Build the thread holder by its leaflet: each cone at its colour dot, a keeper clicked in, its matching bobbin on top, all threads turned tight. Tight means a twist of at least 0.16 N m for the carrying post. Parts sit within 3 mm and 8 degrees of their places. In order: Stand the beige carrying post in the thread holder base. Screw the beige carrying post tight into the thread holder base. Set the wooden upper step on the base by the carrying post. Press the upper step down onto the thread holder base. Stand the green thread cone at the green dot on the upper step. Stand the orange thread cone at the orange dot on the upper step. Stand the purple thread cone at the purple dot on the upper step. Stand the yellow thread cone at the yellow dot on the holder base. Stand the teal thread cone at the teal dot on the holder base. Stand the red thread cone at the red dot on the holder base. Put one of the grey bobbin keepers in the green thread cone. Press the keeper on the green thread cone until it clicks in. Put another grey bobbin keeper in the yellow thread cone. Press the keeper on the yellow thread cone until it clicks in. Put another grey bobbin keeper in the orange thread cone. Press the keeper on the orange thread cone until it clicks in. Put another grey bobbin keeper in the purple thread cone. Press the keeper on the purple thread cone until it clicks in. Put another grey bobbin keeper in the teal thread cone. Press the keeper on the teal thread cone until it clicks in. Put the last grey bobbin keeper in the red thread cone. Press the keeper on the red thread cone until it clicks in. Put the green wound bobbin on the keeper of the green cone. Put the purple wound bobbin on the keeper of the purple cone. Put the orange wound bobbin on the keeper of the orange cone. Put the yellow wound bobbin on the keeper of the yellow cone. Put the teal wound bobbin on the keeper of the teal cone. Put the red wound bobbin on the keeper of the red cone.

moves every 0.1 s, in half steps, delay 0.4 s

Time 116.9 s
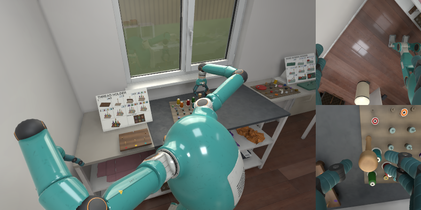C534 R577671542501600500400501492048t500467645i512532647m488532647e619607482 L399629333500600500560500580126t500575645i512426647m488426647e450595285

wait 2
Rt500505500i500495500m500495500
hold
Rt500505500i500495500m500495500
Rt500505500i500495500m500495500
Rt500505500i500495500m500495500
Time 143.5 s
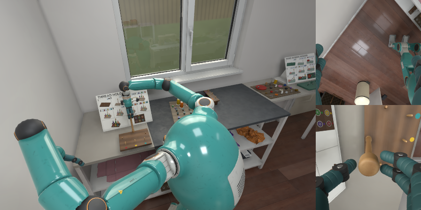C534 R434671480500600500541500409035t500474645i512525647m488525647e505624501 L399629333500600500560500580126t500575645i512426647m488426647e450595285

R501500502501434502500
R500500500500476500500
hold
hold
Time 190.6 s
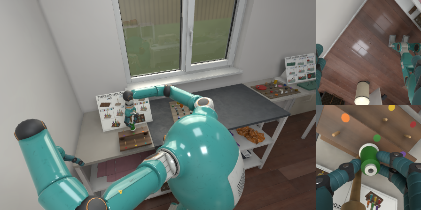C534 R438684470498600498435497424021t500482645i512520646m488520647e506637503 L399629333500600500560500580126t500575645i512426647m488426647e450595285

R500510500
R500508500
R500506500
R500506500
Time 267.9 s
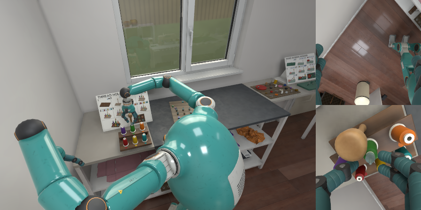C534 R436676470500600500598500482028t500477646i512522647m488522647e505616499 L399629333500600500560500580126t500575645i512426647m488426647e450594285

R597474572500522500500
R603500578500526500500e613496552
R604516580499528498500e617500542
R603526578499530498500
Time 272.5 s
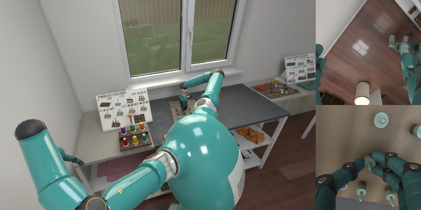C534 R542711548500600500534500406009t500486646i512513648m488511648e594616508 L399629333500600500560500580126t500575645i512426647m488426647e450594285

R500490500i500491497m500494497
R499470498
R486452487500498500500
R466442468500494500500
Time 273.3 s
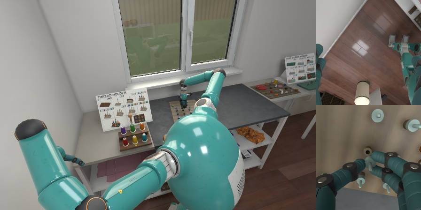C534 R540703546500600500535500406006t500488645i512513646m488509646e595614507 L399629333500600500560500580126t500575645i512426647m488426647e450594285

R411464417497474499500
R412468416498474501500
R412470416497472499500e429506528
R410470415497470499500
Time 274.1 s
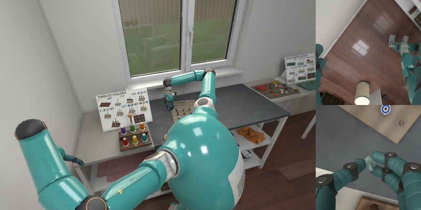C534 R505685513501600499564498423006t500488645i512513647m488509646e580616514 L399629333500600500560500580126t500575645i512426647m488426647e450594285

R410478415500468500500e381496491
R409482413498468501500
R407484414498470501500
R407490414499472498500
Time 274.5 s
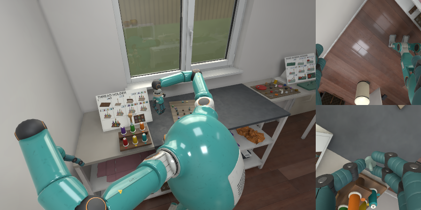C534 R485680495503600498580497440006t500488645i512513647m488509646e558617518 L399629333500600499560500580126t500575645i512426647m488426647e450594285

R408498416499474498500e383504450
R410508415500478500500e393504443
R416524419501480502500e403514440
R426544429498482501500e418526443
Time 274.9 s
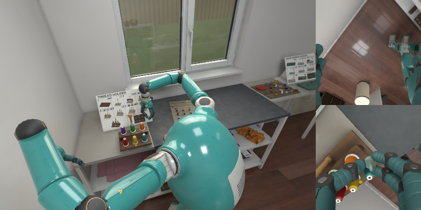C534 R465676476504600498592496460006t500488645i512513647m488509646e531618515 L399629333500600499560500580126t500575645i512426647m488426647e450594285

R444556449498486501500
R469554474
R490540490501496502500
R499518498
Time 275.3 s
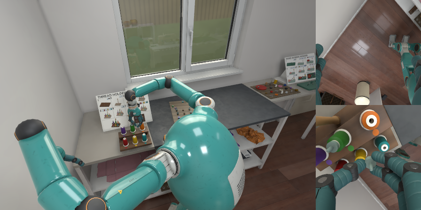C534 R446679458505600499597495476006t500488645i512513647m488509646e507619502 L399630333500600499560500580126t500575645i512426647m488426647e450594285

hold
hold
hold
R500502500
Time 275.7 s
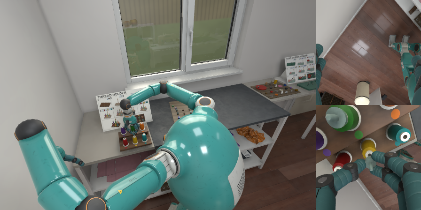C534 R440689453505600499598495482006t500488645i512513647m488509646e498626496 L399629333500600500560500580126t500575645i512426647m488426647e450594285

R501506497501500497500
R500510496503500496500t500511496i500488495
R499512498
R499512498
R500512500
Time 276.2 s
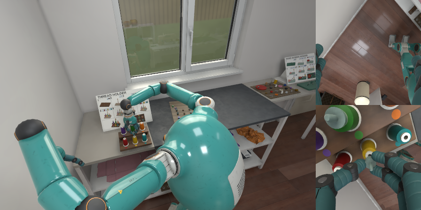C534 R440689453505600499598495482006t500488645i512513647m488509646e499626496 L399629333500600500560500580126t500575645i512426647m488426647e450594285

R502512499
R502512499
R500512500
R500510500t500511495m500493498
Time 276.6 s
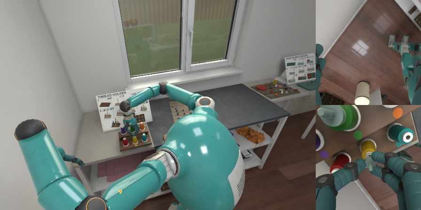C534 R440692452506600500598494482006t500488645i512512646m488509646e497627495 L399629333500600500560500580126t500575645i512426647m488426647e450594285

R500508500
hold
R498502501
hold
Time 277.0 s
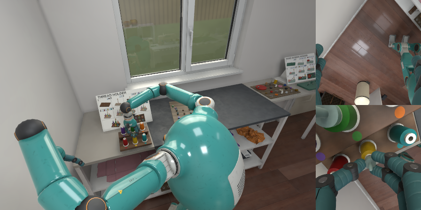C534 R440694452507600500598494482006t500488645i512512646m488509646e497628495 L399629333500600500560500580126t500575645i512426647m488426647e450594285

hold
Rt500509496i500490496m500494497
Rt500503499i500496499m500498499
R500500500t500499500i500501500m500501500
Rt500498500i500502500m500502500
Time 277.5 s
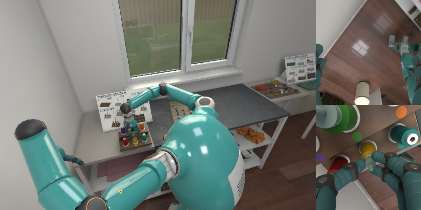C534 R440695452506600500598494482006t500488645i512513646m488509647e497629495 L399629333500600500560500580126t500575645i512426647m488426647e450594285

Rt500497500i500503500m500503500
Rt500497500i500503500m500503500
Rm500503500
Rt500499500i500500499
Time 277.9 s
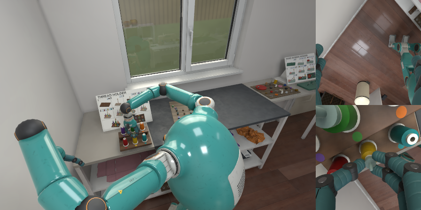C534 R440695452506600500598494482008t500487645i512514647m488510647e497629495 L399629333500600500560500580126t500575645i512426647m488426647e450594285

Ri500499500m500503500
R500494500499500503500
R501486502499500507500
R501484502500500509500t500499500
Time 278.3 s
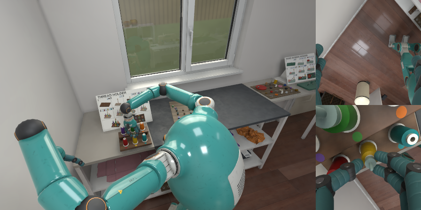C534 R440695452506600500598494482014t500484645i512517647m488513647e497629495 L399629333500600500560500580126t500575645i512426647m488426647e450594285

R501488502499500507500
R499492503500500504500
hold
hold
hold
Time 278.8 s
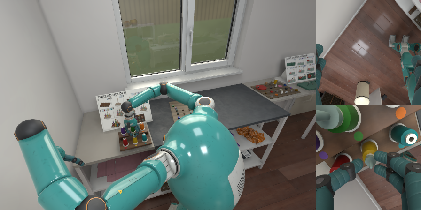C534 R440693453502600500598498482015t500483645i512516647m488516647e499628496 L399629333500600500560500580126t500575645i512426647m488426647e450594285

Rt500505500i500494500m500495500
R501502497
Ri500494500m500495500
R500502500t500505500i500494500m500494500
Ri500494500m500494500
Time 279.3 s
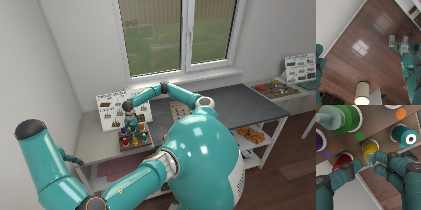C534 R440692453500600500598500482016t500483645i512516647m488516647e500627497 L399629333500600500560500580126t500575645i512426647m488426647e450594285

Rt500505500m500494499
Rt500502500i500498499m500498499
Rt500504498i500495498m500496498
Rt500509495i500491496m500492496
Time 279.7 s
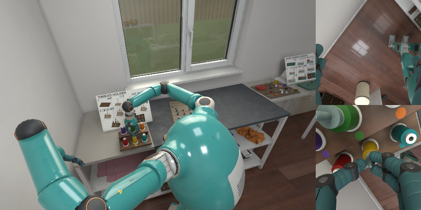C534 R440692453500600500598500482002t500489645i512508647m488509647e500628497 L399629333500600500560500580126t500575645i512426647m488426647e450594285

R500502500t500513493i500488494m500488495
R500504500
R498508501
R498510501
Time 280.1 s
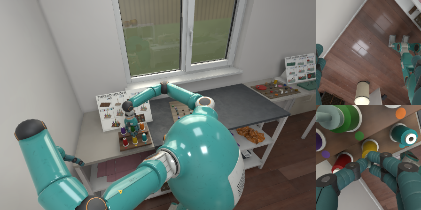C534 R440692453500600500598500482000t500491645i512507647m488508647e500628497 L399629333500600500560500580126t500575645i512426647m488426647e450594285

R497514499
R497516499
R498518501
R498518501
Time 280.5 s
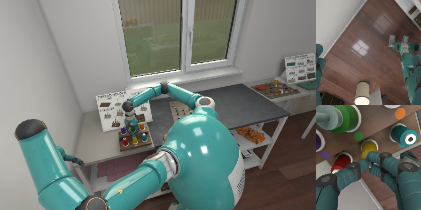C534 R441692453501600500598499482000t500493644i512507647m488508647e500628497 L399629333500600500560500580126t500575645i512426647m488426647e450594285

R498502501
hold
hold
R497502499
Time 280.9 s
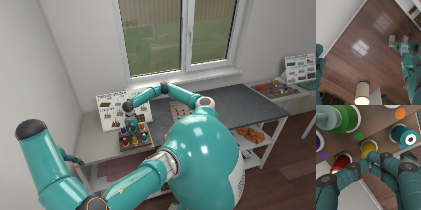C534 R441693453501600500598500482000t500493644i512507647m488508647e500628497 L399629333500600500560500580126t500575645i512426647m488426647e450594285

hold
hold
hold
Rt500508496i500491495m500491495
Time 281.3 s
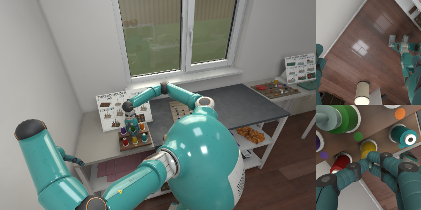C534 R441693453501600500598499482000t500493644i512507647m488508647e500628497 L399629333500600500560500580126t500575645i512426647m488426647e450594285

Rt500498499i500501498m500501498
Rt500487501i500512499m500511499
R497500499t500484502i500515500m500513500
Rt500487502i500514501m500512501
R500494500i500507501
R500482500t500498500m500502500
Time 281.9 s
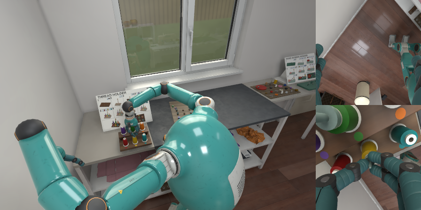C534 R440693453501600500598499482000t500491644i512508646m488510646e500628497 L399629333500600500560500580126t500575645i512426647m488426647e450594285

R501466502
R505450504500502500500
R514442513500506500500
R537446534500510500500
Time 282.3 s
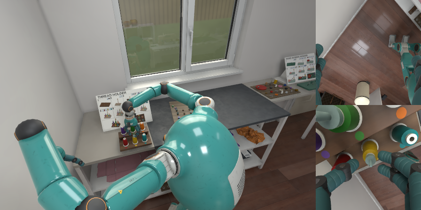C534 R440692453500600500598500482028t500477646i512522647m488522647e500628497 L399629333500600500560500580126t500575645i512426647m488426647e450594285

R562458557500516500500e568472549
R580476574499522498500e590478560
R589490581497526499500e604488559
R592504584499530498500e610498553
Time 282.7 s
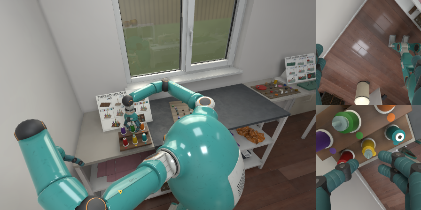C534 R442681455500600500598500479028t500477645i512522647m488522647e501623498 L399629333500600500560500580126t500575645i512426647m488426647e450594285

R589510583500532500500e613496543
R589518583499534498500
R590518585499536498500
R589520583500536500500
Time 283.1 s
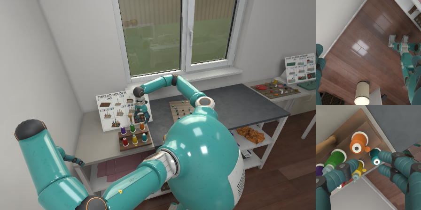C534 R460677471499600499593500463028t500477645i512522647m488522647e520619510 L399629333500600500560500580126t500575645i512426647m488426647e450594285

R589524583500536500500
R589526583501536497500
R589526581501538497500
R589528581500536500500
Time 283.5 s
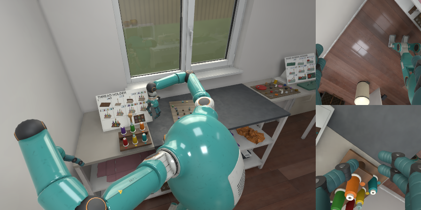C534 R479680489499600499580500440028t500477645i512522647m488522647e545619518 L399629333500600500560500580126t500575645i512426647m488426647e450594285

R587530582500534500500
R587532582500530500500
R586534580500528500500
R584540577502524499500
